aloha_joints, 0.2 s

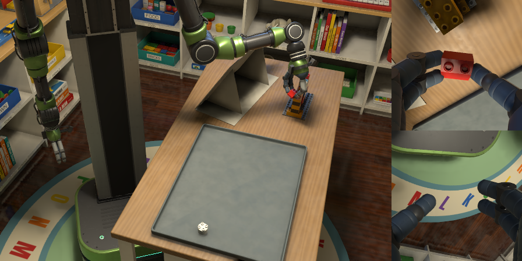R joints -11 -29 30 0 -18 0, -78 -252 577, 38 8 -92, 90 19 39, 45, tips 0 -32 145, 12 30 147, -12 30 147. L joints 88 12 87 37 -88 107, 157 693 929, -2 -1 -100, 97 23 -2, 25, tips 0 21 144, 12 -21 146, -12 -21 146. Torso joints 753. Base. Camera 1472 -67 1989, -73 20 -65, 26 97 1
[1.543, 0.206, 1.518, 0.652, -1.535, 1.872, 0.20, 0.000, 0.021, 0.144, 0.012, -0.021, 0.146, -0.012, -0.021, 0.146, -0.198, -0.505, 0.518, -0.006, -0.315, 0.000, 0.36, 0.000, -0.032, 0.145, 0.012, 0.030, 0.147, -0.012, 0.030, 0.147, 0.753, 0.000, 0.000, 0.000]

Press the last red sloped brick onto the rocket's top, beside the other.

[1.631, 0.276, 1.463, 0.578, -1.401, 2.083, 0.08, 0.000, -0.005, 0.132, 0.012, 0.001, 0.137, -0.012, 0.001, 0.137, -0.198, -0.505, 0.518, -0.006, -0.315, 0.000, 0.36, 0.000, -0.032, 0.145, 0.012, 0.031, 0.147, -0.012, 0.031, 0.147, 0.753, 0.000, 0.000, 0.000]
